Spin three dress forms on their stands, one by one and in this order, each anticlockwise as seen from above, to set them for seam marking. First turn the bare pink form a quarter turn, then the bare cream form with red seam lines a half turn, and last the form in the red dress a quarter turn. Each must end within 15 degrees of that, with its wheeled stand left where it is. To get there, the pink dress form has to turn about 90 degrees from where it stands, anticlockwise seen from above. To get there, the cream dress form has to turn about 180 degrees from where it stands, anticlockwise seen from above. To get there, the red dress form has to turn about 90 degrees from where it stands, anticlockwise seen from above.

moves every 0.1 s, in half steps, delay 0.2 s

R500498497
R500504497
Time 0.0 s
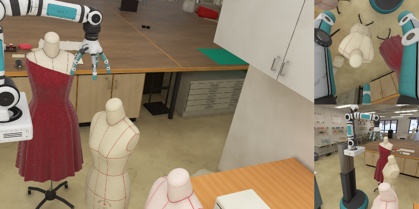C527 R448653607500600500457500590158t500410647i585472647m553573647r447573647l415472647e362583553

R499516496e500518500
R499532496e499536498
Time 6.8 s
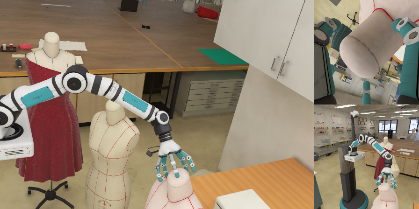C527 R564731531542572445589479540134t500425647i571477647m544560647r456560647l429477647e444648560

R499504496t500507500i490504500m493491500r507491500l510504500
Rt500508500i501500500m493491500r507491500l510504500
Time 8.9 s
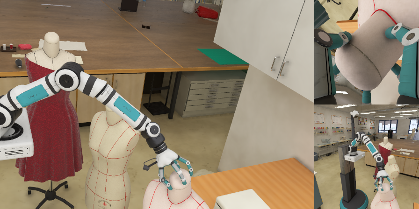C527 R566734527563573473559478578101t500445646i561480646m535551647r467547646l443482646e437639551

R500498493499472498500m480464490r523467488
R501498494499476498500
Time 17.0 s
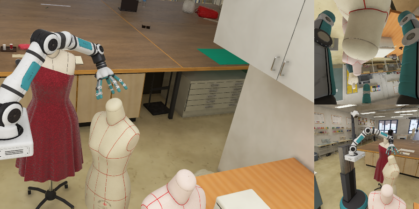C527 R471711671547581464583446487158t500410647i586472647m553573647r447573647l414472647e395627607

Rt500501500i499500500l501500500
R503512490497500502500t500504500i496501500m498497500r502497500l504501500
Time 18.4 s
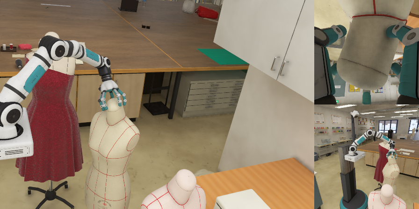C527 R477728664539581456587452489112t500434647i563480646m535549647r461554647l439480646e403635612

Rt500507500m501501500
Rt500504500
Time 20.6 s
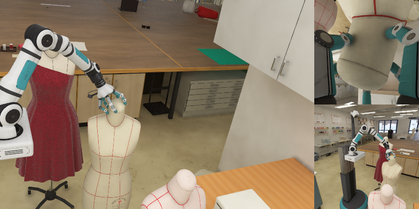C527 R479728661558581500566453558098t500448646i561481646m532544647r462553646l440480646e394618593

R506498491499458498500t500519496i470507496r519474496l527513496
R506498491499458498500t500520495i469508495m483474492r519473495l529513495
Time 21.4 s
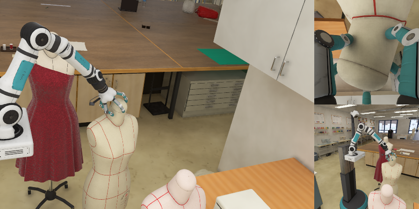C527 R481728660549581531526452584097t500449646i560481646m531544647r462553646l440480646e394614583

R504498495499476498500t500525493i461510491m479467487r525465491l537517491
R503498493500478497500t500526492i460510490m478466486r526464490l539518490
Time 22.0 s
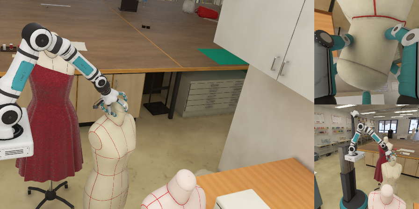C527 R482728660540582541506453588097t500450646i559482646m531544647r462553646l440480646e396614581

R504500495502472496500
R505498497500468497500
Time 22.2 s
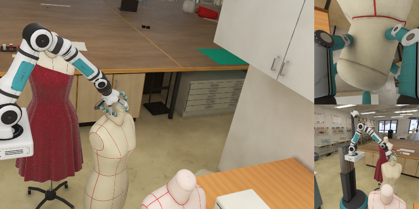C527 R482728660537582545499453588097t500450646i559482646m531544647r462553646l440480646e397614580

R505498497499462496500i460509490m478465486r526464491l539519490
R506498498501458494500
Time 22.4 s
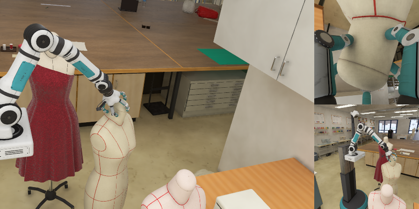C527 R482728660531582548490453587097t500450646i559482646m531544647r462553646l440480646e399615580

R506498498502458496500
R504498499502458496500
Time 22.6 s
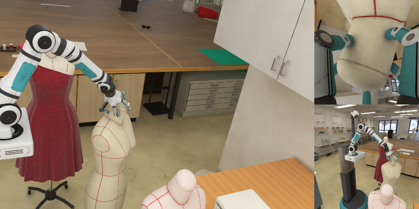C527 R483728661526582551480453586097t500450646i559482646m531544647r462553646l440480646e400615580

R504498499504456495500
R504498499504456495500r526463490l538520490
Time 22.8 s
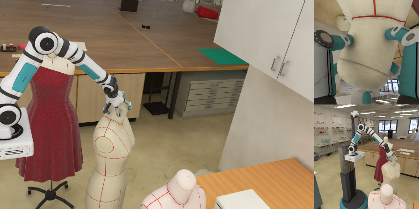C527 R483728661517582555466453581097t500450646i559482646m531544647r462553646l440480646e404617580

R504498499502456496500
R503498500504456495500
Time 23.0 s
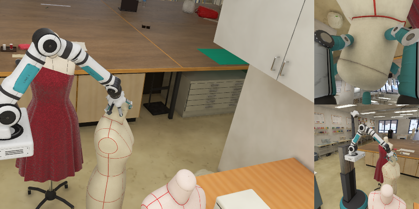C527 R484728662508582557454452575097t500450646i558482646m531544647r462553646l440480646e407619581

R503500500505456497500
R503500500505456497500
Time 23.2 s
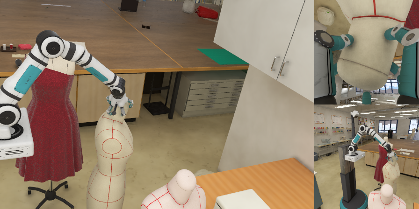C527 R484728662500582557443453567097t500450646i558482646m531544647r462553646l440480646e411621582

R503498500505456497500
R501500502505456497500
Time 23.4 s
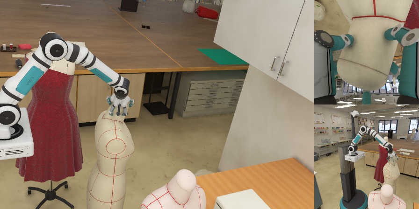C527 R485728663491582557434452558097t500450646i558482646m531544647r461553646l440480646e414624583

R501500502505456497500i461510491l538521490
R501500502506456498500
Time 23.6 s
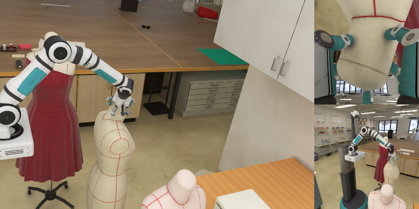C527 R485728663485582555428453550097t500450646i558482646m531544647r462553646l440480646e416625584

R501500502506456498500
R498500501506456498500
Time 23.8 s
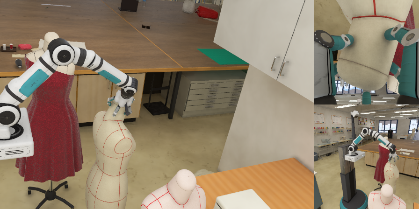C527 R485728664475582552420453536097t500450646i558482646m531544647r461553646l440480646e421630586

R498500501504460499500
R497500500506464501500t500525493l538523490
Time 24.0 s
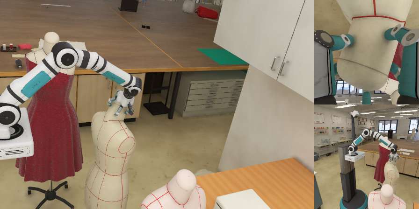C527 R485728664467582547415453523097t500450646i558482646m531544647r461553646l440480646e424634588

R497500500507470500500
R498500497506478501500
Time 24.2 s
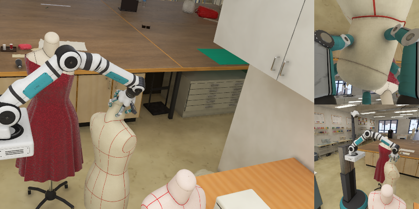C527 R485728665462582543413452513097t500450646i558482646m531544647r462553646l440480646e427638590

R497500495506486501500
hold
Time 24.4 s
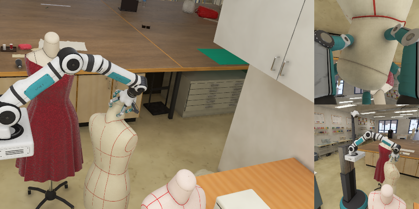C527 R485728665459582540412453506097t500450646i558481646m531544647r462553646l440481646e428640592

hold
hold
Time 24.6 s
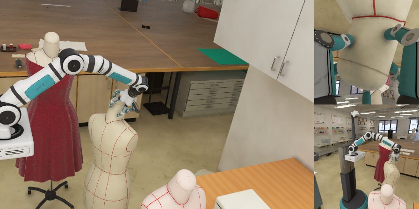C527 R485728665458582539412453504097t500450646i558481646m531544647r461553646l440481646e429640592

R499498496500500500500
hold
Ri463511491m477466485r525461490l539522489
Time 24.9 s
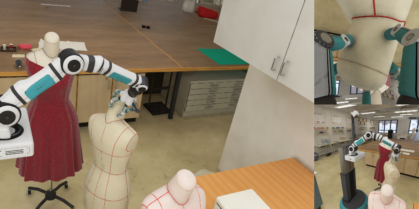C527 R485728665458582539412453505097t500450646i558481646m531544647r462553646l440481646e429640592

hold
R499498496500500500500
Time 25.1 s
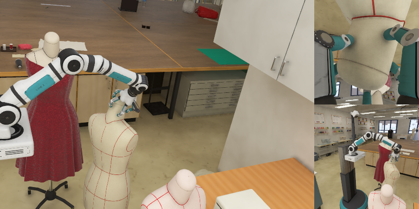C527 R485728665458583538412453506096t500451646i557481646m532543647r463554646l440481647e429641592

hold
Rt500524493i465512491m476467485
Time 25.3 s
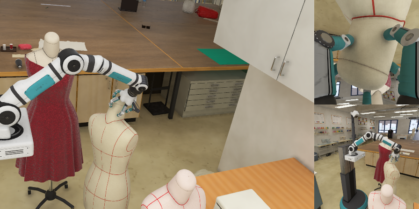C527 R485728665458583538412453506096t500451646i557481646m532543647r462553646l440481646e429641592

R499498496r524460489
R499498496500500500500
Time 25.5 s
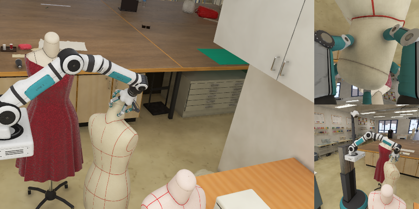C527 R485728666459583537412453507096t500451646i556481646m532543647r463554646l440482646e428640592

Ri466513492r523460490
Rr522461491l540521489
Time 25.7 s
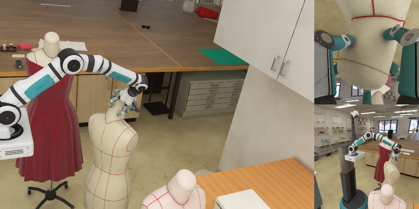C527 R485728666459583537412453507096t500451646i556481646m532543647r463554646l440482646e428640592

R499498496
Rt500522494i468513493m476469486r522463491l540519489
R498500494506500501500t500511498i484506498m488484496r510481499l519510498
R497500492510498503500t500499500i500500501m500499500r500500501l500500501
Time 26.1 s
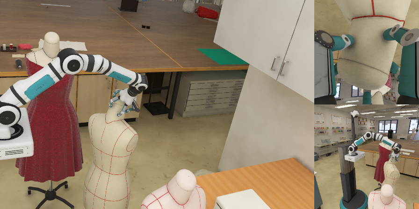C527 R485728666459583537412454507096t500451646i556481646m532543647r463554646l440482647e428640592

R497502492510498503500i501500500m501500500r500501500l499500500
R498500494507502503500i501499500m501500500
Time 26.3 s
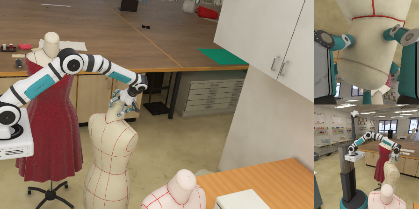C527 R485728665459582539412453506098t500450646i557481646m532544647r461554647l439480647e428640592

R498494494t500499500i501499500m501500500r502500500l501501500
R498486494i502499500m501501500r501500500l500501500
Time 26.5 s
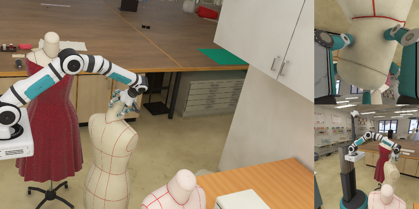C527 R485728665458582540412453505101t500449646i557482646m532545647r460556647l437480647e429640592

R500472490t500494500i506498500m504504500r498503500l497500500
R503458488504502499500t500488500i508498500m506508500r495505500l493499500
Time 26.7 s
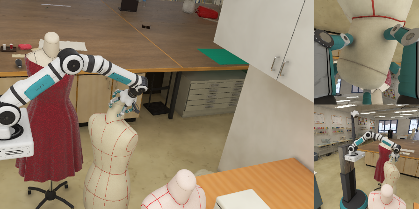C527 R485727665458581541412452505101t500448646i558480646m533545647r461556647l436479647e428640591

R502444486506504498500t500485501i510497501m507510500r493507500l490497500
R499432488506506498500t500485501i510497501m507510500r493508500l490496500
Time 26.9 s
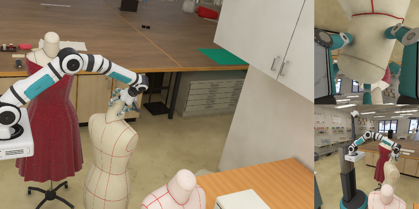C527 R486723664459581542412452505110t500443646i562479646m536548647r459558647l434479647e427638590

R491418491508508497500t500487500i510497500m506509499r493509500l490496499
R479408495509510499500t500488500i510497500m506509500r493509500l491496500
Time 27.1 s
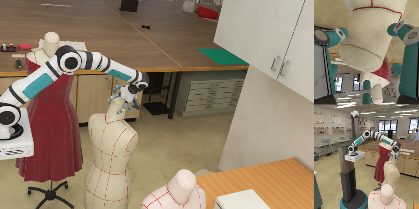C527 R486716663460580545412453506126t500433647i569477647m540555647r455563647l427477647e425634588

R467402502510510497500t500488500i511497500m506509500r495507500l491496500
R453400509511510495500t500492500i511497500m507510500r497503500l494498500
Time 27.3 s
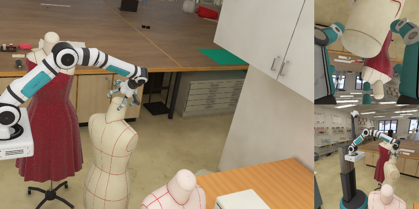C527 R484707663463579549412453508141t500425647i575475647m544560647r450570647l421474647e421629585

R441406518511512495500t500491500m506509500
R431412525511512495500m504506500
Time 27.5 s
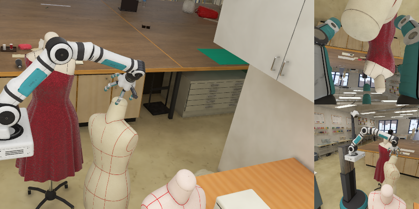C527 R480696664466578553411455510154t500417647i583473647m548567647r447573647l415472647e414623582

R425422529510512493500t500495500
R420428533510512493500
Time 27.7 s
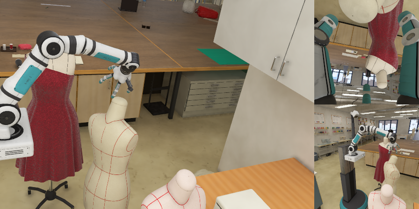C527 R473687667471576558411456512158t500412647i586472647m552572647r447573647l415472647e406617579

R415434536509512491500
R413440540509512491500
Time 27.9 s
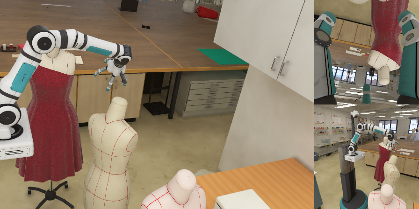C527 R464679671476575561410459515158t500410647i586472647m553573647r447573647l414472647e397613576

R410446542506514491500
R408450544506514491500
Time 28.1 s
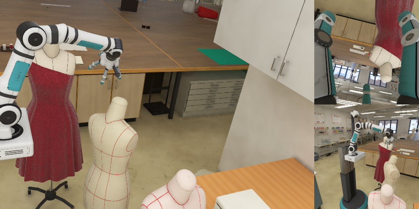C527 R455673676481574565410461518158t500410647i586472647m553573647r447573647l414472647e388610573

R407454545506512491500
R405458546505512489500
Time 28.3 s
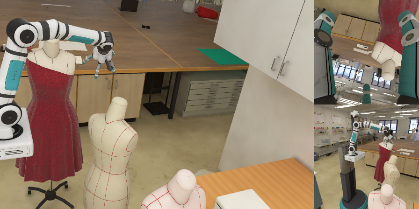C527 R448669680486574566409463521158t500410647i586472647m553573647r447573647l414472647e385609571

R405462549505512489500
R406464550505512489500
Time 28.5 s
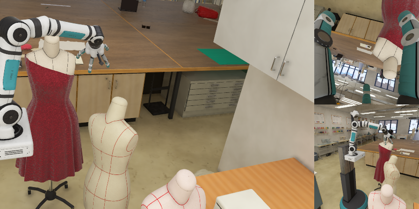C527 R436664687493573568409467526158t500410647i586472647m553573647r447573647l414472647e376607566

R406468550503514488500
R404472552502514489500
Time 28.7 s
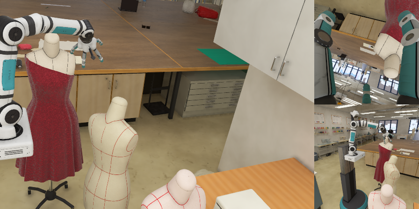C527 R426660693500572569409471530158t500410647i586472647m553573647r447573647l414472647e372606563

R402474553502512489500
R405478556500512490500
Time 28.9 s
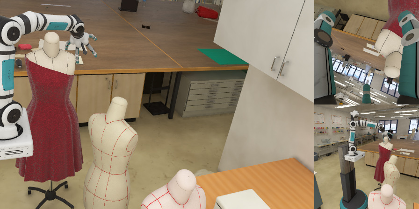C527 R416657699507572570410475534158t500410647i586472647m553573647r447573647l414472647e370606562

R405482556500514490500
R406484558499514488500
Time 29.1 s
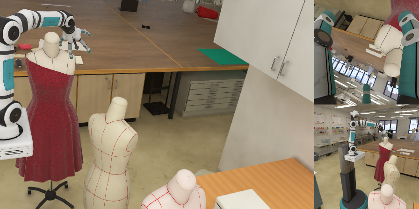C527 R408655703511571569410478537158t500410647i586472647m553573647r447573647l414472647e370606562

R404488559497514490500
R404490559497514490500
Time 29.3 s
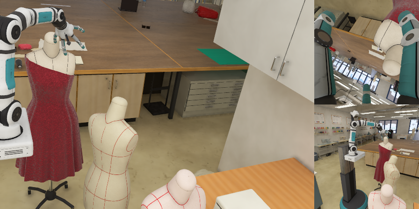C527 R399654710518571568411482542158t500410647i586472647m553573647r447573647l414472647e370606565

R405494560497512490500
R408498561496512491500
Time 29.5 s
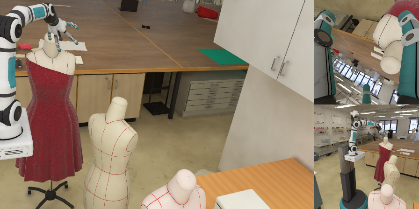C527 R386653718526571565413487548158t500410647i586472647m553573647r447573647l415472647e368608575

R409504562496514491500
R411508564496514491500
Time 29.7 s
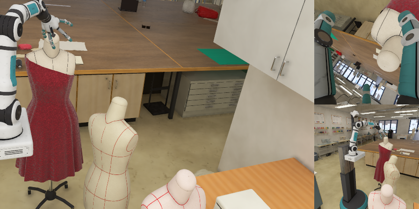C527 R376652725531571563415491552158t500410647i586472647m553573647r447573647l415472647e366610583

R415514566496512491500
R421520564496512491500
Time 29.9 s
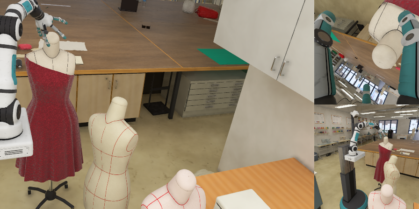C527 R367653732537571560418495557158t500410647i586472647m553573647r447573647l415472647e361614594

R432526559496512491500
R447528553495510493500
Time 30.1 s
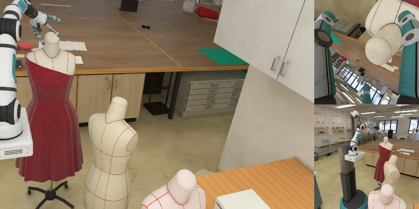C527 R358655739542571556421499561158t500410647i586472647m553573647r447573647l415472647e356621605

R465526540497506495500
R481522526498504497500
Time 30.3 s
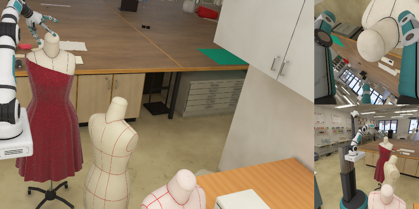C527 R352659745547571553423503564158t500410647i586472647m553573647r447573647l414472647e351630615

R491514511
hold
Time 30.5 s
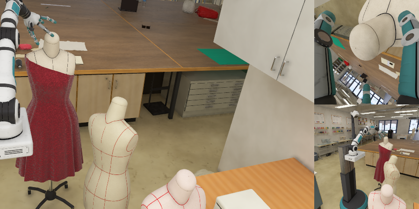C527 R349661749548571551424505565158t500410647i586472647m553573647r447573647l415472647e349636620

R500498497502500499500
hold
